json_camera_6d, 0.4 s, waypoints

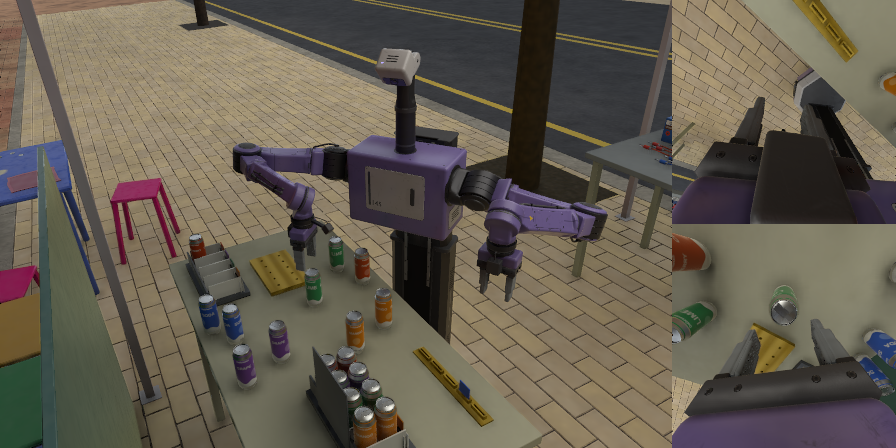R -90 107 1631, 5 87 50, -35 48 -80, 72. L 401 168 1342, 6 87 49, -82 -24 52, 53. Base. Camera 1057, -6 -87 -49
{"right": {"position": [-0.090, 0.107, 1.631], "rotation": [0.934, 0.137, -0.330, -0.354, 0.482, -0.802], "gripper": 0.072}, "left": {"position": [0.401, 0.168, 1.342], "rotation": [-0.573, 0.434, -0.695, -0.817, -0.241, 0.523], "gripper": 0.053}, "base": [0.000, 0.000, 0.000]}

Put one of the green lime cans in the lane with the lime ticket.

{"right": {"position": [-0.072, 0.117, 1.625], "rotation": [0.930, 0.131, -0.342, -0.361, 0.480, -0.799], "gripper": 0.072}, "left": {"position": [0.401, 0.167, 1.342], "rotation": [-0.571, 0.434, -0.696, -0.819, -0.240, 0.522], "gripper": 0.053}, "base": [0.000, 0.000, 0.000]}
